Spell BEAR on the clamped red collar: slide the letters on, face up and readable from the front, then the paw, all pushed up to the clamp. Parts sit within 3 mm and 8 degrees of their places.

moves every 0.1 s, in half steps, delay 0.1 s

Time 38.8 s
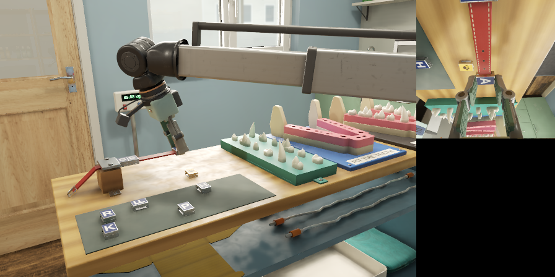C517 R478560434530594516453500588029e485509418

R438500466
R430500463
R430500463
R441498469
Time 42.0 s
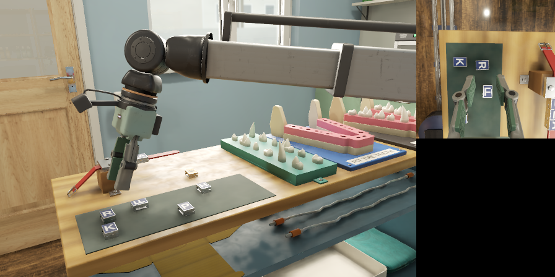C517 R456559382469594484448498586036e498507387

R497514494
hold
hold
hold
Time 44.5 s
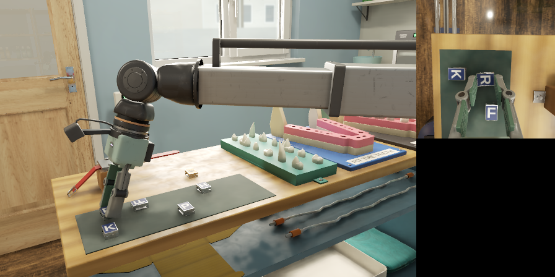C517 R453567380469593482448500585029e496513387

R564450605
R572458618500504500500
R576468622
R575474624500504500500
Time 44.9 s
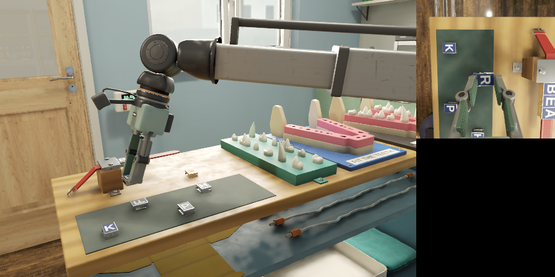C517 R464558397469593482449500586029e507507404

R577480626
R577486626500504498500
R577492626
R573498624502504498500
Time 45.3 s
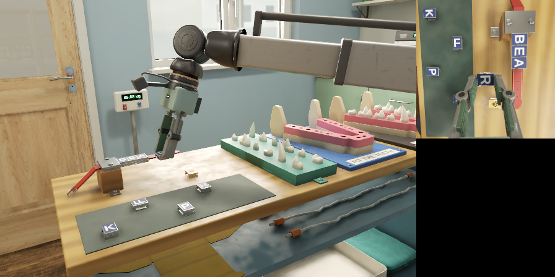C517 R475555416469593482451500587029e516505418

R557512608
R540526586
R514534550500502500500
R498530520
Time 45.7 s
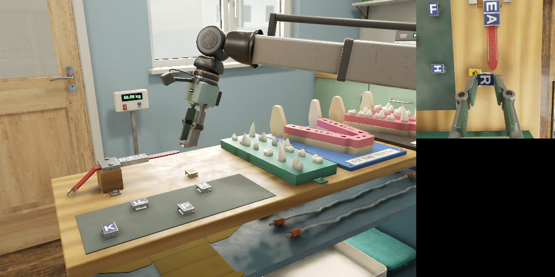C517 R486556435469593483452500588029e526506434

R492520503
hold
hold
R498500500
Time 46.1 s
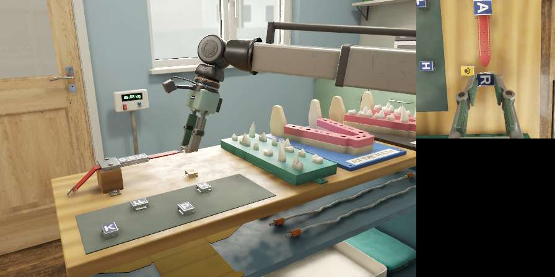C517 R486560438469593483453500588029e525509436

hold
hold
hold
R493500495
R481500490
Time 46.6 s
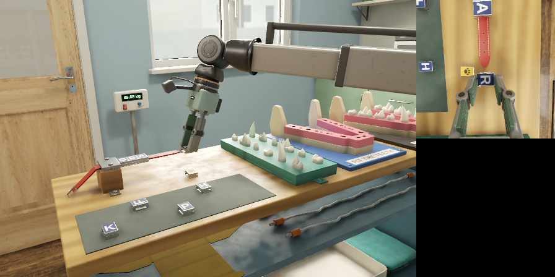C517 R485560438469593483453500588029e525509436

R472500484
R466500482
R462500479
R459500477
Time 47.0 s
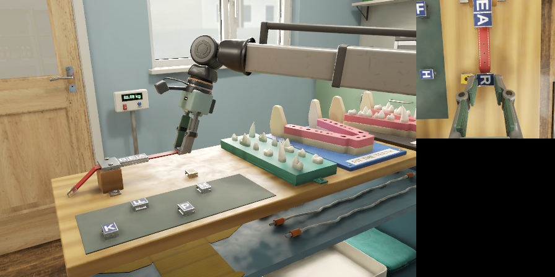C517 R481560435469593483453500588029e522509434

R447500471
R438498466
R440500466
R449500474
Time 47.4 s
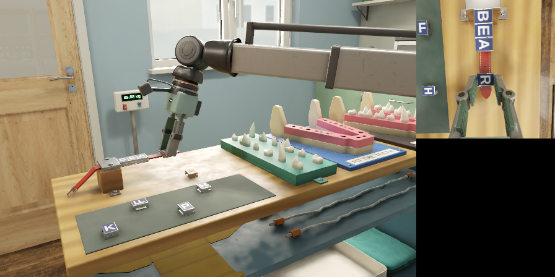C517 R470560430469594483453500588029e511509429

R466500482
R475500487
R487500492
hold
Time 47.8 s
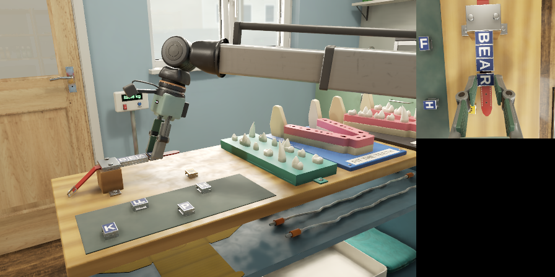C517 R465560427469593483453500588029e506509427

hold
hold
R500500500500500500514
hold
hold
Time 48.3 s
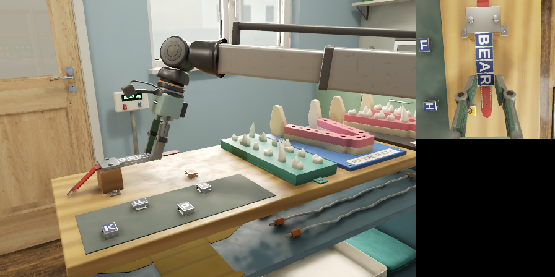C517 R465560427469593483453500588039e506509427

hold
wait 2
R512472503
R532450506500502500500
R579448510500506500500
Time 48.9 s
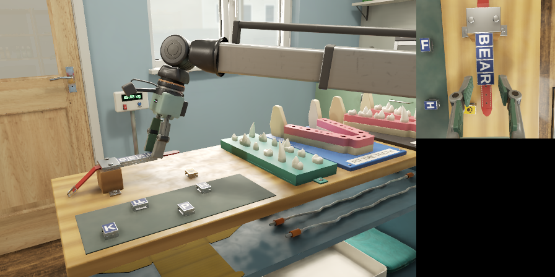C517 R467557427469594483453500588043e507506427

R620474511502510498500
R634514508502510498500
R618540506500510498500
R574552503500506498500
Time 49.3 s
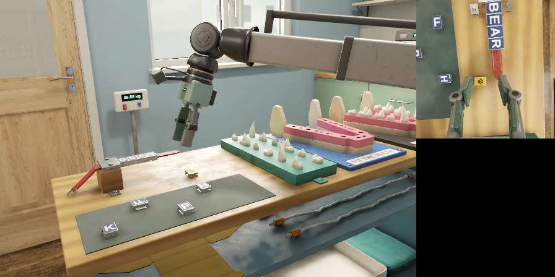C517 R485555429468594485457500591043e522504427

R534548500
R508532497
hold
hold
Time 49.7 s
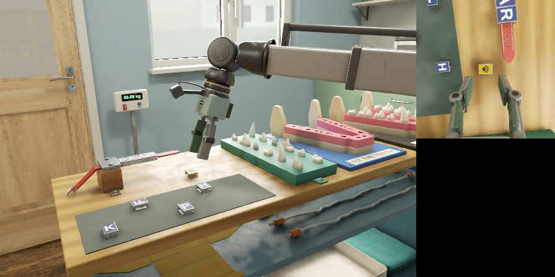C517 R491562429469594486459500591043e532510426

hold
R494516497
R489532495
R485544494
R485544494
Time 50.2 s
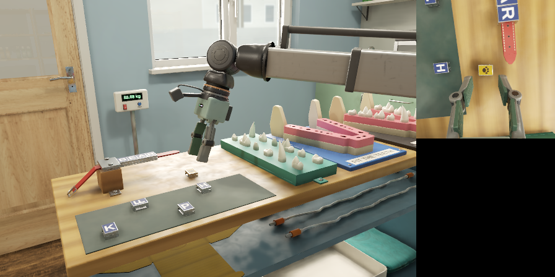C517 R491564428469594486459500591043e531513426

R489536495
R491526495
R494516497
hold
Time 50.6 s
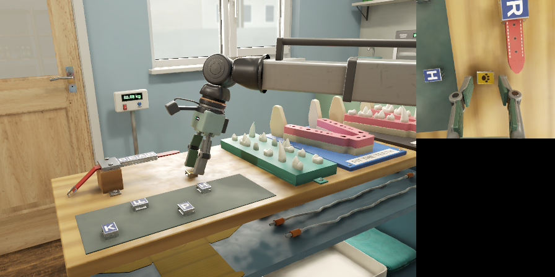C517 R488571427469594486459500591043e528519425

hold
R500502500500500500460
R500502500500500500460
R500500500500500500460
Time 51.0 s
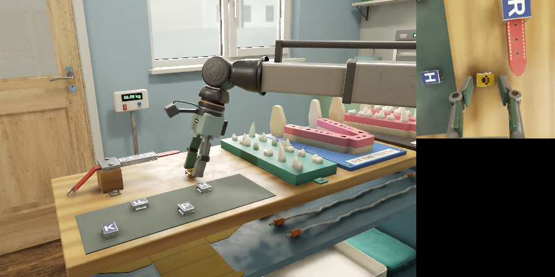C517 R488572427469594486459500591043e528519425

R500500500500500500461
hold
hold
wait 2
R501468506
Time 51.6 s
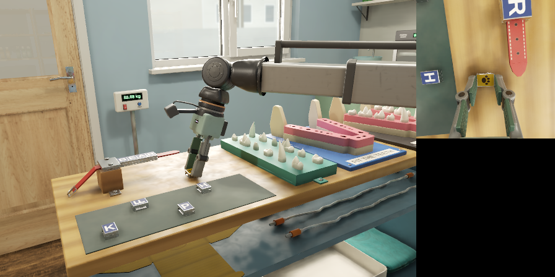C517 R488572427469594486459500591029e528519425

R504438517500498500500
R506426551500492500500
R505442577500486500500
R490468567500488500500
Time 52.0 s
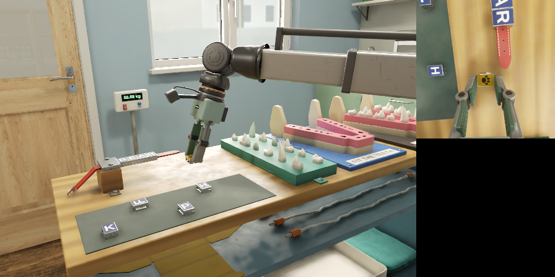C517 R489563432469594486457500590029e528513427

R478486532
R478496501
R484500496
hold
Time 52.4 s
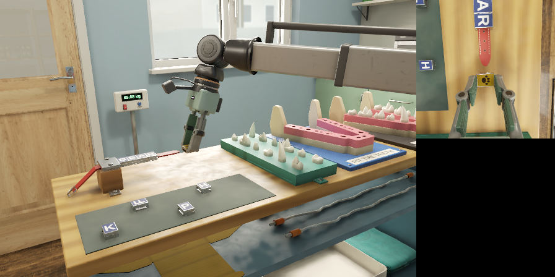C517 R486560438470594484453500588029e525509435

hold
hold
hold
R491500495
R481500488
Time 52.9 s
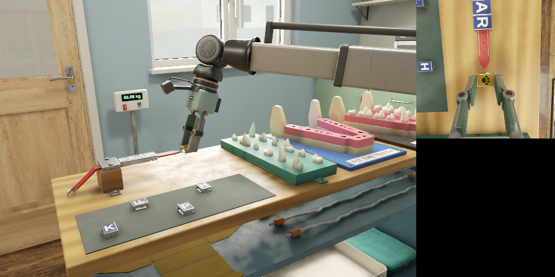C517 R485560438470594484453500588029e524509435

R470500482
R464500479
R458500479
R455500476
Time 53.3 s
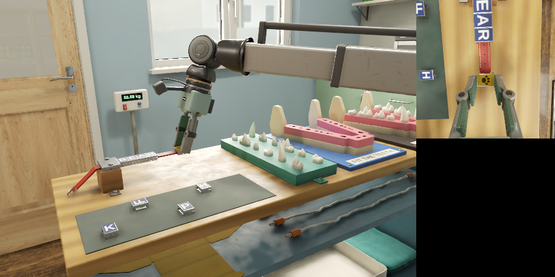C517 R480560435470594484453500588029e520509433

R453500476
R455500476
R462500479
R474500485
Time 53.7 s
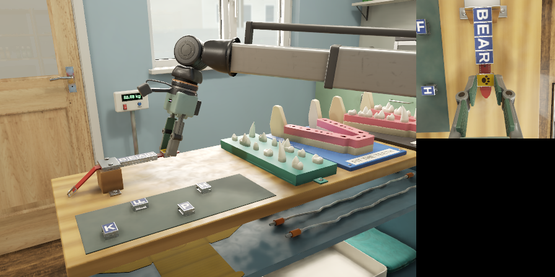C517 R472560430470594484453500588029e511509429

R485500492
hold
hold
hold
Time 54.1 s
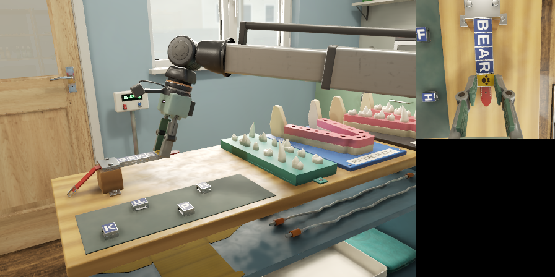C517 R470560429470594484453500588029e510509429

R500500500500498500515
hold
hold
hold
hold
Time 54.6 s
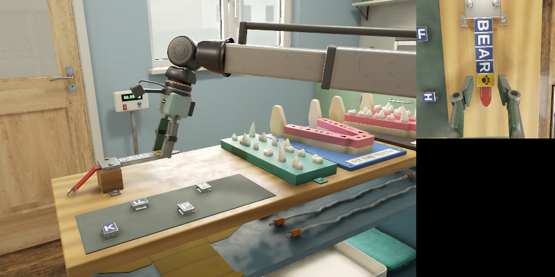C517 R470560429470594484452500588044e509509429

hold
R506474499502502500500
R513446494506502501500
R526414471518504502500
R535400448530504504540
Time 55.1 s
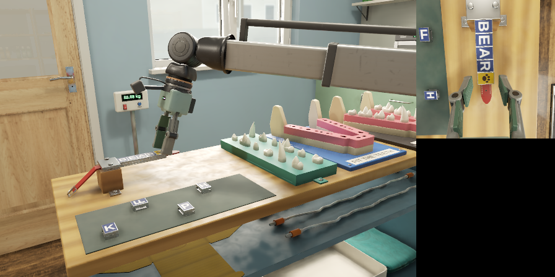C517 R471555429470594486453498588044e512502426

R540402436536506504540
R536414440534506504540
R525438457526504503540
R516460472518502502534
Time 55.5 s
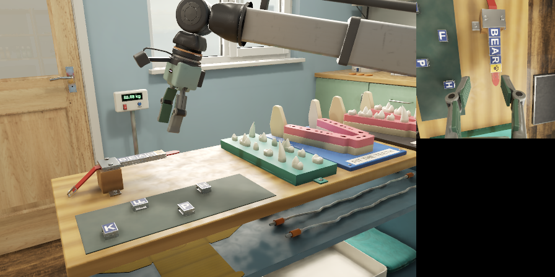C517 R477539419467594506456480588073e520489407

R508480485
hold
hold
hold
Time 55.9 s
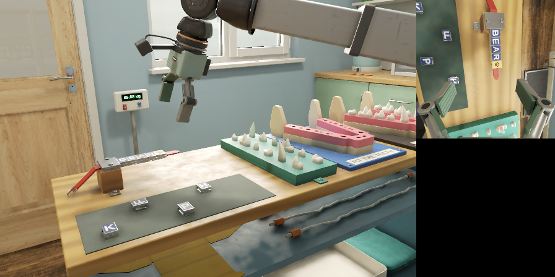C517 R479535416467594511457474587096e521487403

hold
hold
hold
hold
